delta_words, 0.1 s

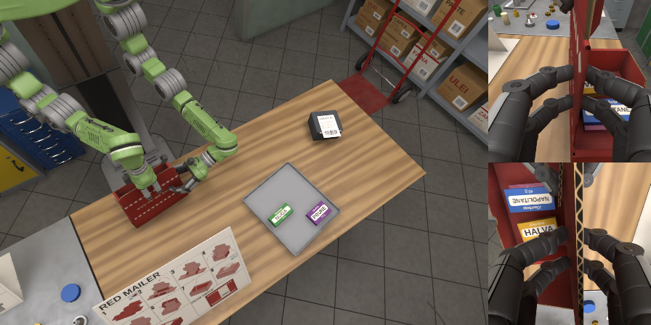R -271 944 389, 4 100 -5, 59 -7 -80, 0, tips 18 -7 147, 18 9 146, -18 10 146, -18 -6 147. L -215 1016 424, -76 34 -56, -59 0 81, 3, tips 19 18 143, 18 -1 143, -18 -1 143, -18 17 143. Base. Camera 2009, 4 88 47, 100 -4 0

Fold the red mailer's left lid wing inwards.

R up 1 near 2 tipaway 0 open 2t500500499i500502499m500502499r500500499 L left 1 down 7 away 3 tipaway 0 close 3t500488495i500530479m500528479r500472485 B500500500
